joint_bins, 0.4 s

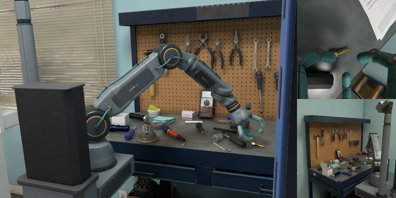R joints 48 48 82 -58 35 130, 450 -582 49, 1 -59 -81, -85 -43 30, 44, tips 0 -30 132, 26 15 133, -26 15 133. Torso joints 533. Camera -842 -600 498, 91 37 -21, 37 -93 -5

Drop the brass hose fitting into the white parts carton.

130 139 119 128 125 127 80 128 128 128 128 128 128 128 128 128 128
